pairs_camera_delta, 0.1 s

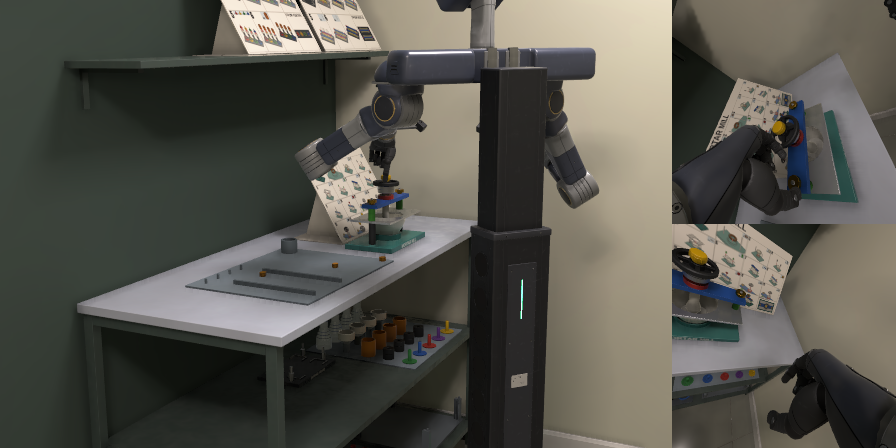R 478 -142 2829, 0 98 20, -37 -19 91, 28, tips 15 17 125, 15 76 126, 6 44 74, -10 40 66, -22 39 60. L 149 -146 2755, -10 97 20, -4 20 -98, 29, tips 16 -16 124, 16 -77 125, 6 -43 73, -10 -40 65, -21 -39 59. Base. Camera 644, -1 -98 -20

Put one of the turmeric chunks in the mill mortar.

R: position x=+0 y=+0 z=+0 grip=-1 thumb thumb_x=+0 thumb_y=+0 thumb_z=+0 middle middle_x=+0 middle_y=+0 middle_z=+0 ring ring_x=+0 ring_y=+0 ring_z=+0 little little_x=+0 little_y=+0 little_z=-1 | L: position x=-3 y=+39 z=-37 rotation rx=-0.6 ry=-2.1 rz=+2.6 grip=-1 thumb thumb_x=+0 thumb_y=-3 thumb_z=+0 index index_x=+0 index_y=+4 index_z=+0 middle middle_x=+0 middle_y=+0 middle_z=+1 ring ring_x=+0 ring_y=-1 ring_z=+1 little little_x=+0 little_y=+0 little_z=+1 | base forward=+0 left=+0 turn_left=+0.0
